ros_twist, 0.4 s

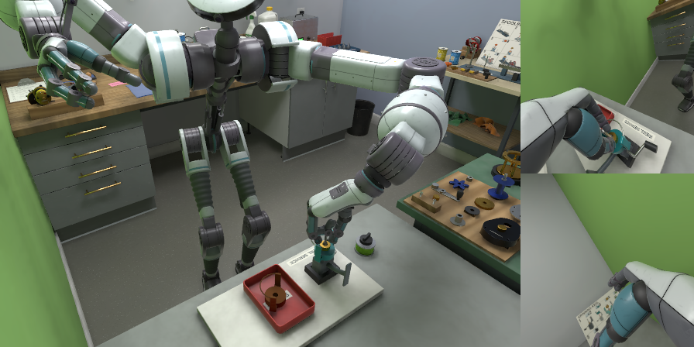R 595 -348 518, 57 73 -38, 82 -54 19, 119, tips 21 -14 152, 30 130 154, 6 130 155. L 727 46 138, -1 2 -100, 29 96 2, 4, tips 21 -41 154, 24 -75 156, 9 -54 92. Base. Camera 1271 -335 735, -78 31 -54, 37 93 0

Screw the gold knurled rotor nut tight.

right_twist: {linear: {x: 0.000, y: 0.000, z: 0.000}, angular: {x: 0.00, y: 0.00, z: 0.00}}
right_gripper: {position: 0.119}
right_thumb: {thumb_x: 0.000, thumb_y: 0.000, thumb_z: 0.000}
right_index: {index_x: 0.000, index_y: 0.000, index_z: 0.000}
right_middle: {middle_x: 0.000, middle_y: 0.000, middle_z: 0.000}
left_twist: {linear: {x: 0.002, y: 0.000, z: 0.000}, angular: {x: 0.00, y: -0.01, z: 1.41}}
left_gripper: {position: 0.004}
left_thumb: {thumb_x: 0.000, thumb_y: 0.000, thumb_z: 0.000}
left_index: {index_x: 0.000, index_y: 0.000, index_z: 0.000}
left_middle: {middle_x: 0.000, middle_y: 0.000, middle_z: 0.000}
cmd_vel: {linear: {x: 0.000, y: 0.000}, angular: {z: 0.000}}
